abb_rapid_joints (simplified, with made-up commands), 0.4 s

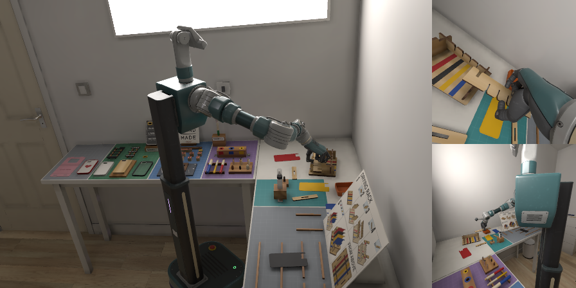R joints 46 71 -72 104 32 -70 97, 492 -403 106, -2 1 -100, 65 -76 -2, 21, tips 17 22 107, 17 70 108, 6 45 63, -11 43 56, -22 42 51. Torso joints 805. Base. Camera -796 -1478 1115, 49 74 -46, 80 -59 -11
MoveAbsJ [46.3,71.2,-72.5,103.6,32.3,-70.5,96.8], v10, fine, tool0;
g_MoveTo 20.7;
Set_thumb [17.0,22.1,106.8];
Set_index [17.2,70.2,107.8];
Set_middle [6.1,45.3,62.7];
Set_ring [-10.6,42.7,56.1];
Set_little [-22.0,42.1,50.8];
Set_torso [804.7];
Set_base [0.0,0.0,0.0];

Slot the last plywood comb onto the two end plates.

MoveAbsJ [50.0,53.6,-71.3,91.9,29.6,-79.7,97.9], v300, fine, tool0;
g_MoveTo 5.6;
Set_thumb [17.7,34.9,102.3];
Set_index [19.2,57.4,102.7];
Set_middle [6.2,44.6,62.4];
Set_ring [-10.7,42.9,55.8];
Set_little [-21.6,42.1,50.9];
